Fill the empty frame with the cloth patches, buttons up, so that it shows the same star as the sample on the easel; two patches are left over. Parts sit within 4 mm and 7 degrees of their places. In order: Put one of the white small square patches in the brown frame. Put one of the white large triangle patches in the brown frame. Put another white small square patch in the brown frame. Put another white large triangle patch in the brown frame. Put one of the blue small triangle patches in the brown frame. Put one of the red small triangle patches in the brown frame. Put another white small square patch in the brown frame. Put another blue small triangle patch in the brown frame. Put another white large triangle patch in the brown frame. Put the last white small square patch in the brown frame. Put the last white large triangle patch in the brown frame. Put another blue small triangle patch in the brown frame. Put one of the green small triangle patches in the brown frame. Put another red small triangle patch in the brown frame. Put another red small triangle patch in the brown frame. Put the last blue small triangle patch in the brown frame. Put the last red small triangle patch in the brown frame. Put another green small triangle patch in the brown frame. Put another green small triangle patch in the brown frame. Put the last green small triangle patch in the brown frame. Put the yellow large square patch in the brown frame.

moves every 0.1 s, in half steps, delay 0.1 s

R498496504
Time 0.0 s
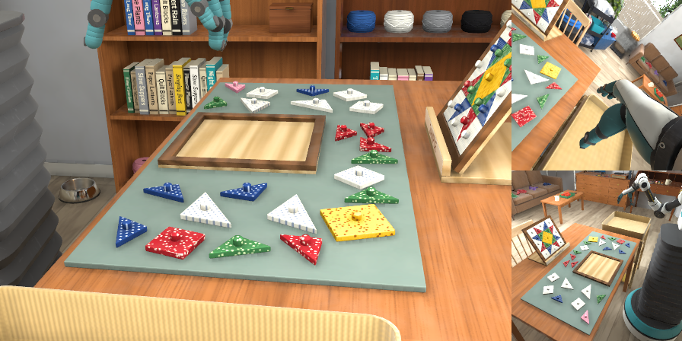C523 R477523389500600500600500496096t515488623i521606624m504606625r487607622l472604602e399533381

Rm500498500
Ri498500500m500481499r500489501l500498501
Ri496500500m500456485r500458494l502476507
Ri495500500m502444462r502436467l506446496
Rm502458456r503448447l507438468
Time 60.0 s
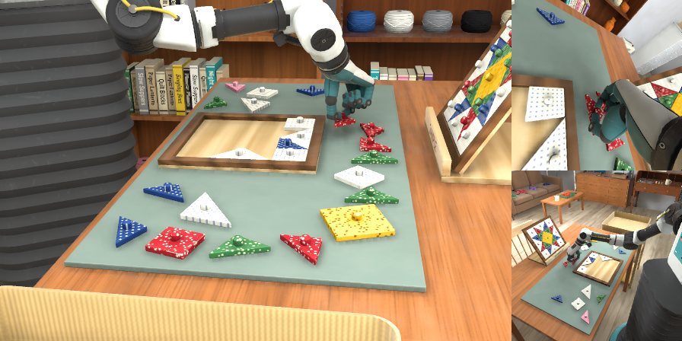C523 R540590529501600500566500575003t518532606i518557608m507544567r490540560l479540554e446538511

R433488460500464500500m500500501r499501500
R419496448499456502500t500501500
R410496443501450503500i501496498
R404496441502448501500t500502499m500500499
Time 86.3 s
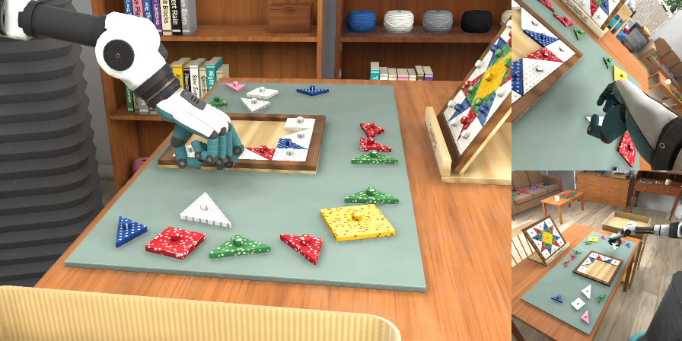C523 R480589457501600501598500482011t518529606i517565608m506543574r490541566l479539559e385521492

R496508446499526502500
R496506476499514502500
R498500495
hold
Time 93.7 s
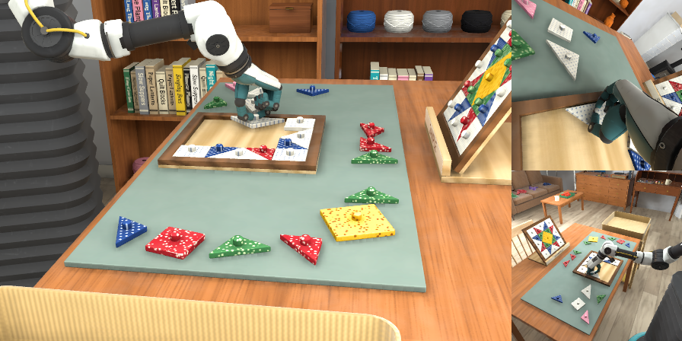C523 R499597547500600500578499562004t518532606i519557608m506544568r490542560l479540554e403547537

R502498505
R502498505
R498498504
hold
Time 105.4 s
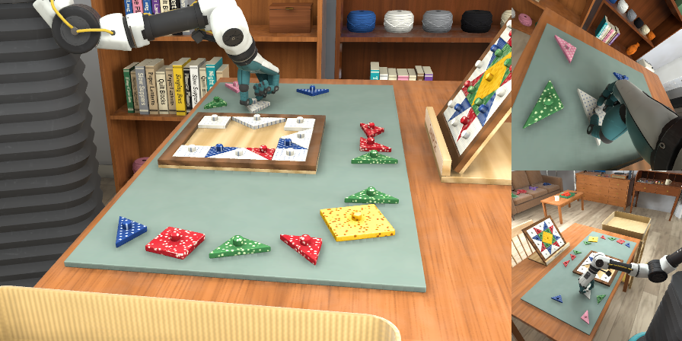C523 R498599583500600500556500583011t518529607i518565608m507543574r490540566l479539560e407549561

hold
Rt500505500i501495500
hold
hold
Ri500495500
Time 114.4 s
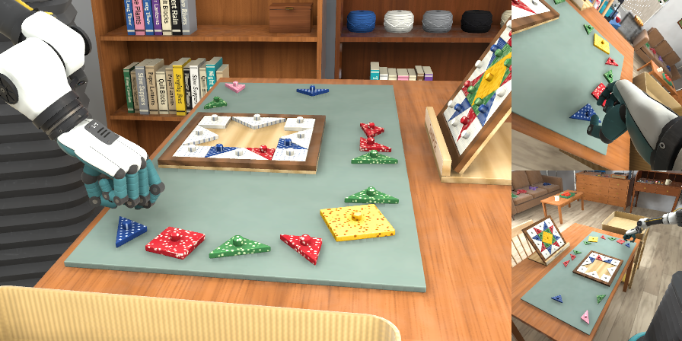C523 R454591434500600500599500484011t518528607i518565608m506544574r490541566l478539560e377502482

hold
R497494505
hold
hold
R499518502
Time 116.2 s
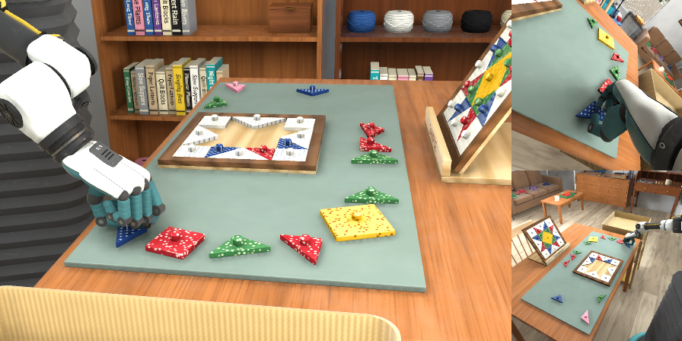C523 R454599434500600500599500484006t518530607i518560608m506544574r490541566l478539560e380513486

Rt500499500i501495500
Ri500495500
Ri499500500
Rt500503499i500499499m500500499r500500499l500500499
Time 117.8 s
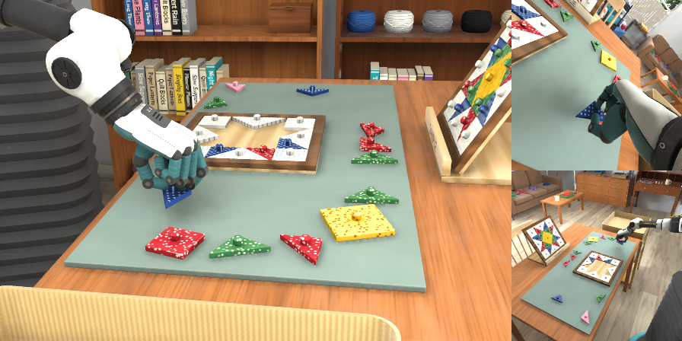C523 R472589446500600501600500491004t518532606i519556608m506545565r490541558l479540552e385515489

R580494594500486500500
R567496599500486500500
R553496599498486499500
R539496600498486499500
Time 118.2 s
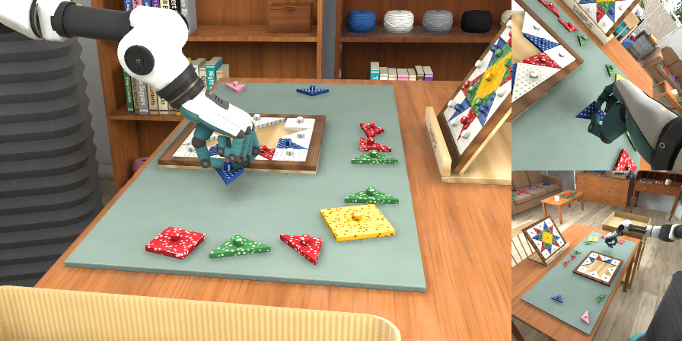C523 R492589467500600500600500502004t518532606i519556608m506545565r490542557l479541552e397526502

R529494607501486498500
R513496607501486498500
R502498611500486500500
R487498614500486500500
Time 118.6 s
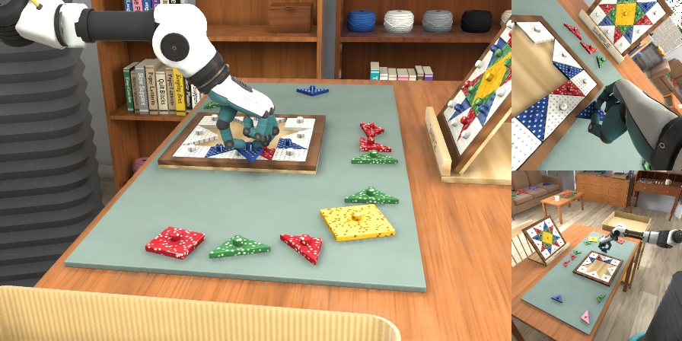C523 R497589489500600500599500513004t518532606i519556608m506545565r490542557l479541552e396534507

R478496619500486500500
R463498622500486500500
R454496622502486501500
R444498615502486501500
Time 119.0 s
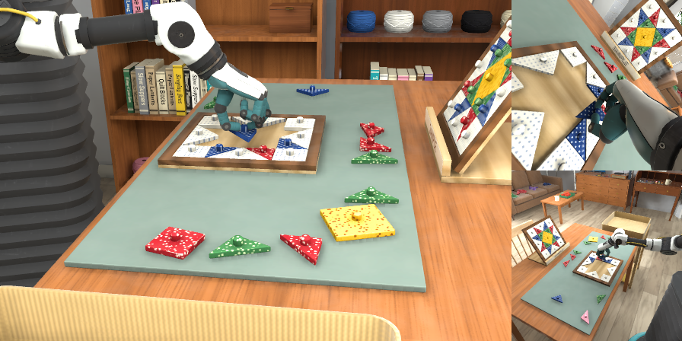C523 R492589513500600499597500522004t518532606i519556608m506545565r490542557l479541552e387542513

R443498604502488501500
R450500582500492500500
R462502562500494500500
R479502532
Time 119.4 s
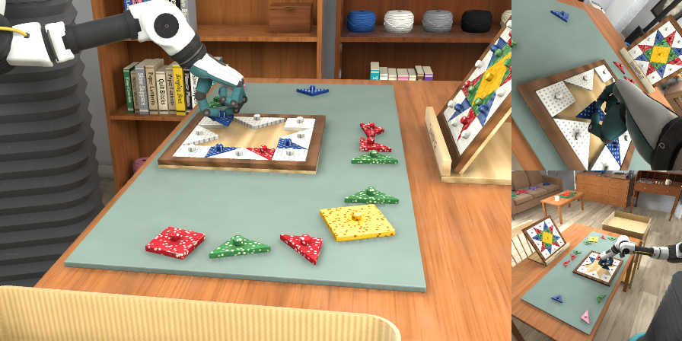C523 R481589533501600499596500529004t518532606i519556608m506545565r490542557l479541552e378548519

hold
hold
hold
hold
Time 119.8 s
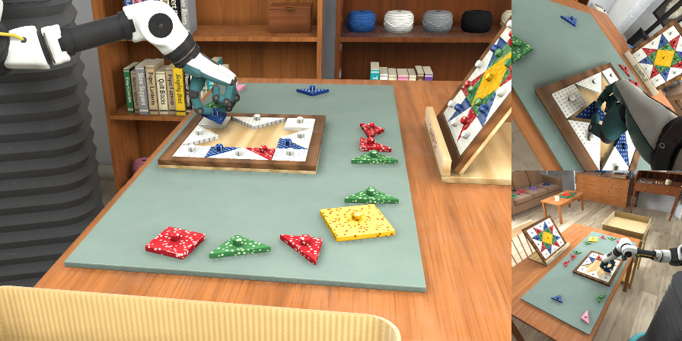C523 R479590535500600500595500530004t518532606i519556608m506545565r490542557l479541552e377549520

hold
R499498502
hold
R500498500
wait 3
R501514503500502500500
R503530504
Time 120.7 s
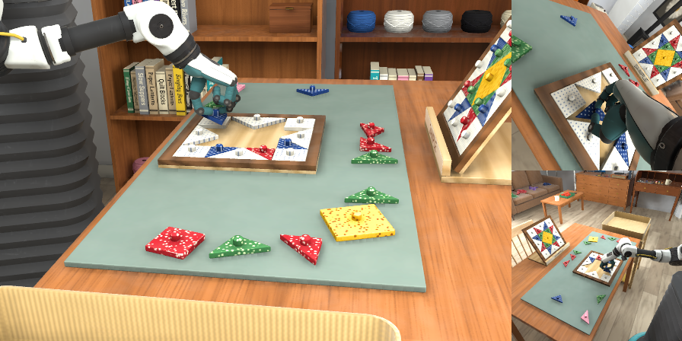C523 R479590535500600500595500530004t518532606i519556608m506545565r490542557l479541552e377549520

R503532504500502500500
R499520502
R496512503
R495506502
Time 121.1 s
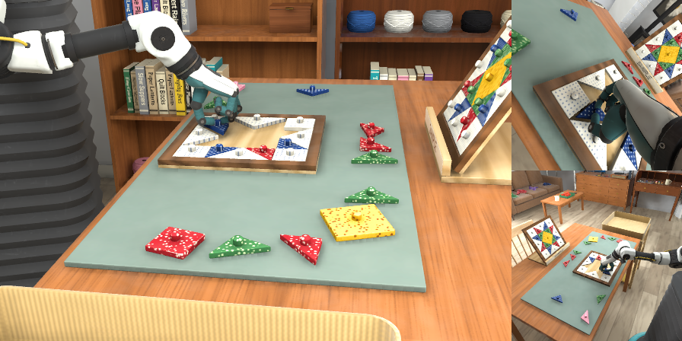C523 R480596535500600500596500529004t518532606i519556608m506545565r490542557l479541552e377551523

R493500505
R490498506
R489498508
R492500507
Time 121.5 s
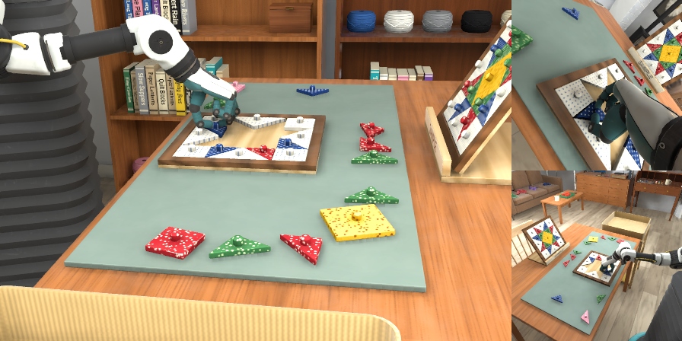C523 R478597536500600500596500529004t518532606i519556608m506545565r490542557l479541552e376551523

hold
hold
Ri500496498
Rt500501500i500499500
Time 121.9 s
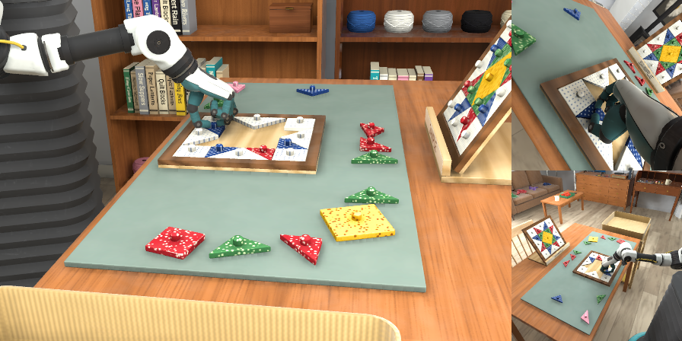C523 R478597536500600500596500529004t518532606i519556608m506545565r490542557l479541552e375551524

Rt500499500i500501500
Rt500496501i500503500
R499498502t500494501i500505500
Rt500494501i499509500m500499504r500499504l500499503
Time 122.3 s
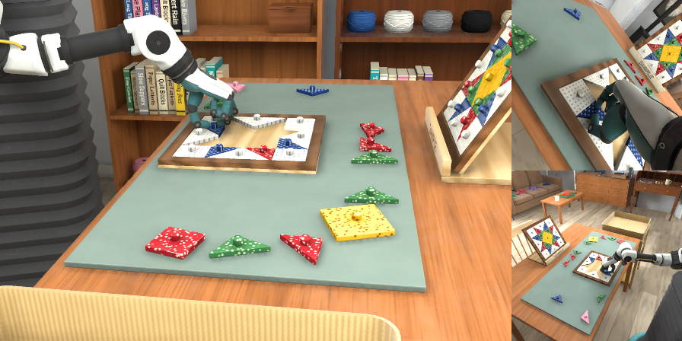C523 R478598536500600500596500529009t518528607i519559608m506545565r490542557l479541552e375551524

Rt500497500i499509500m500500506
Rt500499499i499504500m500500506
R499496502m500499505r500500502l500500502
R499484502t500502499i500498499m500499504r500499505l501499505
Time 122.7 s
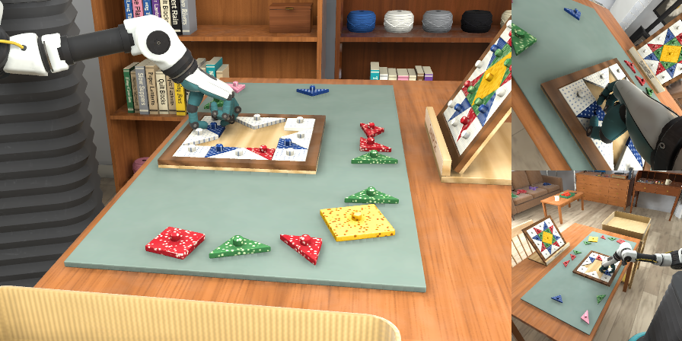C523 R478597537500600500596500529015t518526606i518566608m506544572r490541561l478540555e375551524

R500472504t500504499i500496499m500499500r500499502l501499503
R499460520500492500500t500504499i500496498m500500497r499500498l500500499
R498456539500480500500t500500501i500501500m500500501r500500502l500500501
R497468563500468500500t500500501r500500502
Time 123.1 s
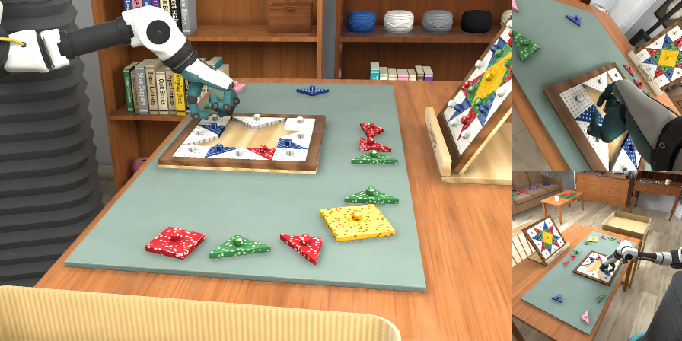C523 R477591540500600500594500535009t518529606i518563606m506543571r490540563l479539557e376551523

R497486586500458500500m500500502r500500502l500500502
R496496606500448500500m500500501r500500501l500500501
R496496614500442500500
R496496619502440501500
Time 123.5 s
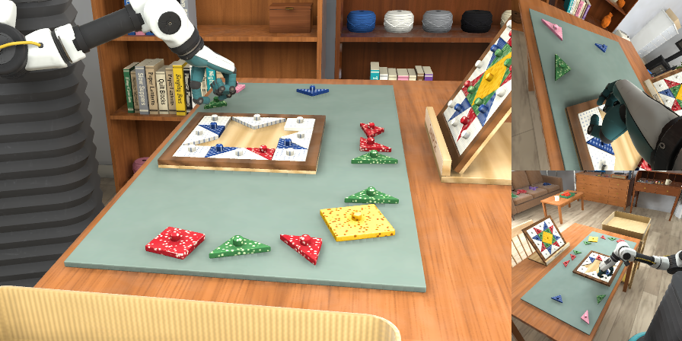C523 R477589557501600500579500561011t518529607i518565607m506543574r490540565l478539559e380554533

R497496617502440501500
R497498608500446500500
R496498597500450500500
R495502576500462500500
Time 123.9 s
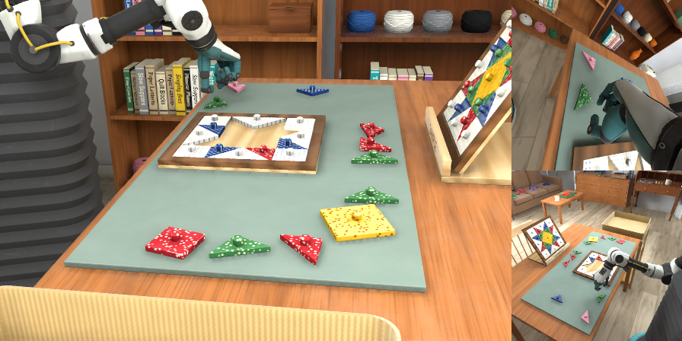C523 R476590580500600500549500587011t518529607i518565607m506543574r490540566l479539560e388557553

R496506552500474500500
R497506528500486500500
R499500511
hold
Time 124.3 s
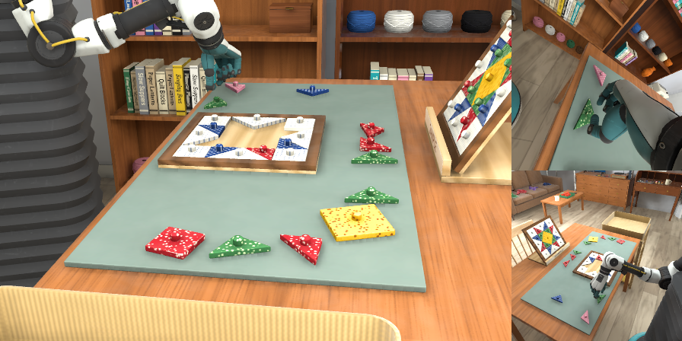C523 R476591590500600500533500594011t518529607i518565607m506543574r490540566l479539560e393555563

hold
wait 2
R496498500
hold
hold
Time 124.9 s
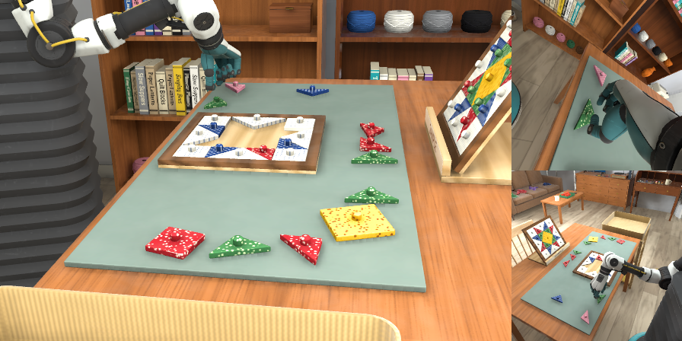C523 R476591589500600500533500594011t518529607i518565607m506543574r490540566l479539560e393555563

hold
R500518500
R501540498
R498540499
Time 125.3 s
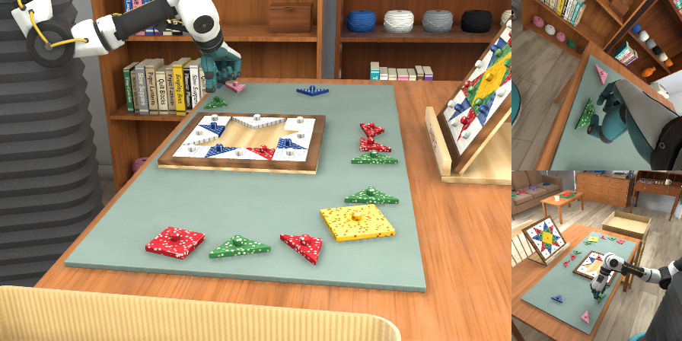C523 R476595589500600500533500594011t518529607i518565607m506543574r490540566l479539560e392556563

R497524501500500500500
R497510501
hold
hold
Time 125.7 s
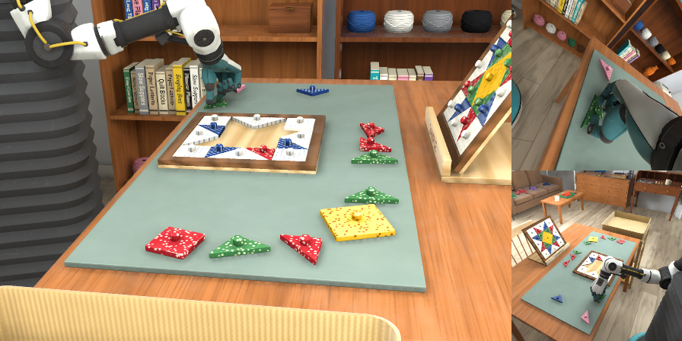C523 R476599589500600500533500594011t518529607i518565607m506543574r490540566l479539560e392556563

hold
Rt500505500i500496501
hold
Ri500496501
Ri500495500
Rt500497500i501495500
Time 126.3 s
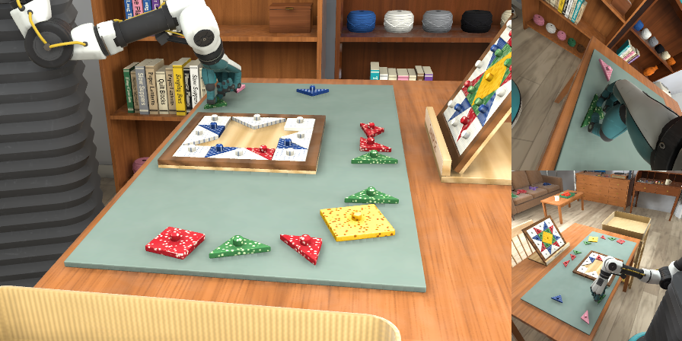C523 R476599589500600500533500594005t518533607i518562608m506543574r490540566l479539560e392556563

Ri501495500
Rt500500499i500499499
Rt500505498i500499498m500500497r500500497l501500498
R499494502t500504498i500499498
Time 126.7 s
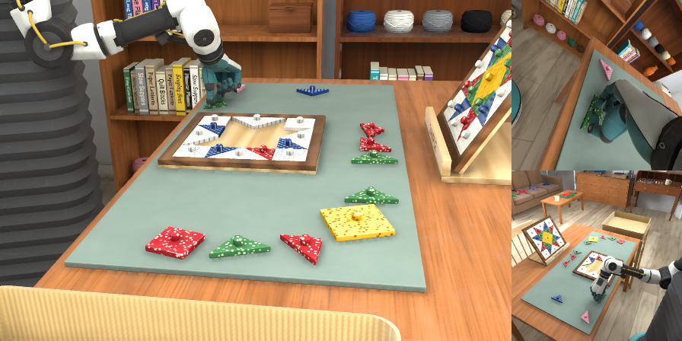C523 R476599589500600500533500594005t518531607i519558608m506543574r490540566l479539560e392556563

R499486502t500504498i500496498m500500497r500500497l501500497
R499474502t500503499m500500497r500500497l501500497
R499464502m500500497r500500497
R502460492500502500500m500500497r500500497l500500498
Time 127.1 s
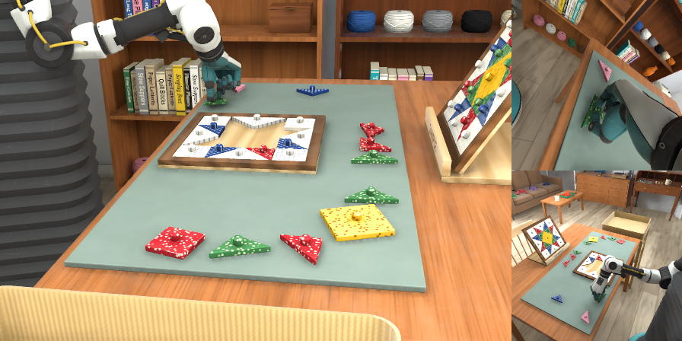C523 R476596589500600500533500594003t518533606i518558607m506543570r490540562l479539556e392556563

R508460475500506500500t500502499i501496498m500500497r500501497l500500498
R516468450500510500500
R525482428500516500500m500500497l500501498
R531494408500520500500
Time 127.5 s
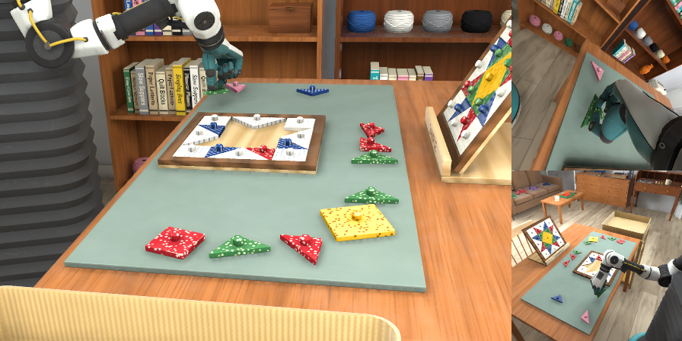C523 R478589582500600500538500592002t518534606i519558608m506543567r491541559l479539554e395554553

R535498395500522500500m500501498r499501499
R540498386500524500500
R541496382500526500500r499501499l500501499
R540496386500526500500
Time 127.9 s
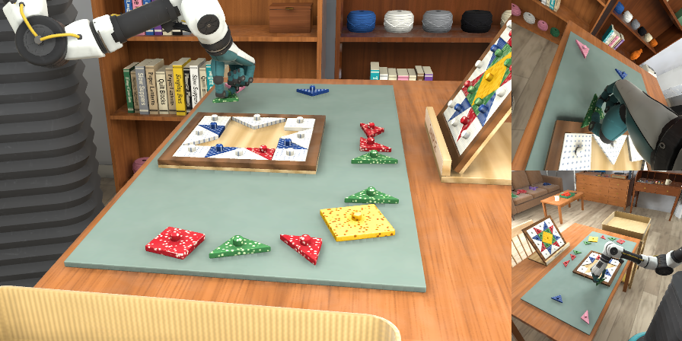C523 R486589559500600500553500585003t518534606i519558608m506544564r490541558l479540553e398549535

R541496384498526499500
R541496384498526499500
R541496384499526497500
R539496387499526497500
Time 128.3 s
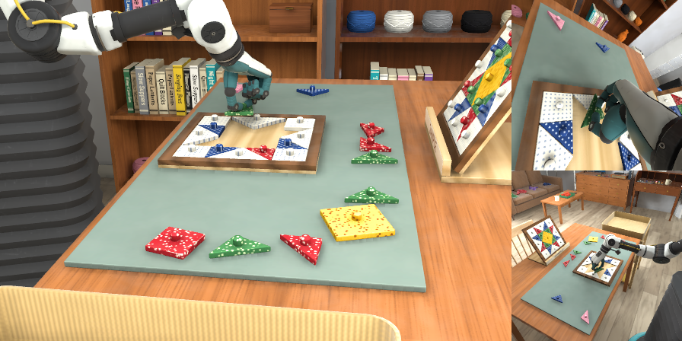C523 R495589535499600500568500574003t518534606i519558608m506544564r490542557l478541552e403541523

R535496399500522500500
R527496420500518500500
R519500440498514499500
R509500464498508499500
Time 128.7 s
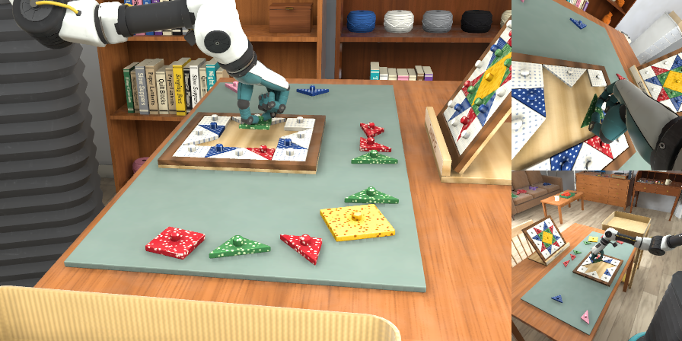C523 R503590515500600501578500563003t518534606i519558608m506544564r490542557l478541552e409534519

R503498486498504499500
hold
hold
hold
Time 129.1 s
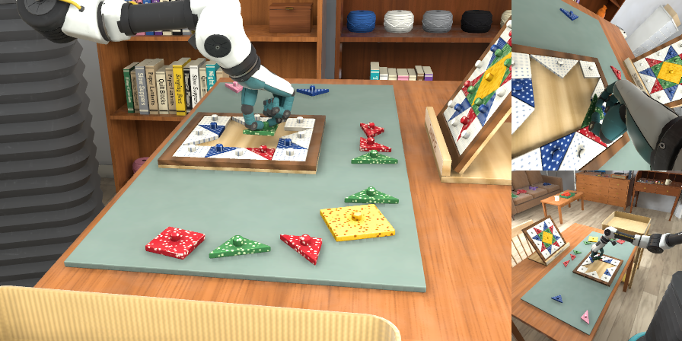C523 R504590512500600500580500560003t518534606i519558608m506544564r490542557l478541552e410533519

hold
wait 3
R498512504
R498528504
R498530504
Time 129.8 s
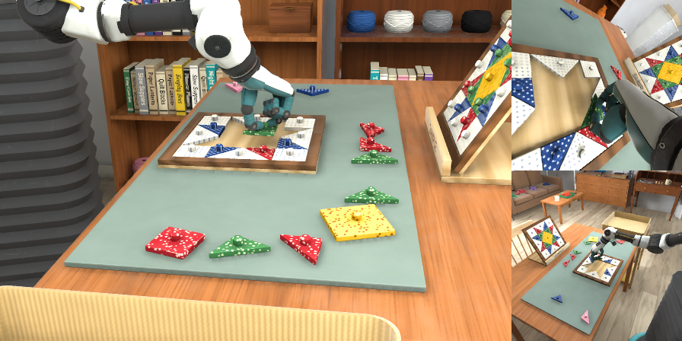C523 R504592512500600500580500560003t518534606i519558608m506544564r490542557l478541552e411533520

R497520501
R497510501
R497504501
R501498498
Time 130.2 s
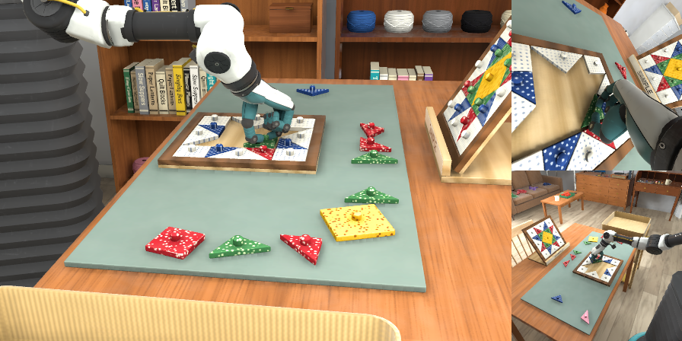C523 R504597512500600500580500560003t518534606i519558608m506544564r490542557l478541552e412534521

R502496496
R502498496
R501498498
hold
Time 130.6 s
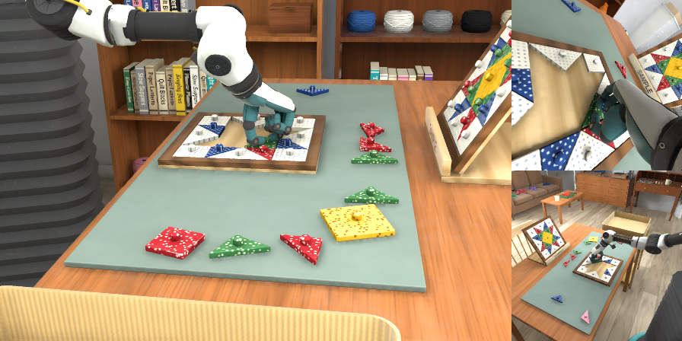C523 R505598511500600500580500560003t518534606i519558607m506544564r490542557l478541552e414532522

hold
Rt500501499i500497499
Rt500501500i500499500
Rt500499500i500501500
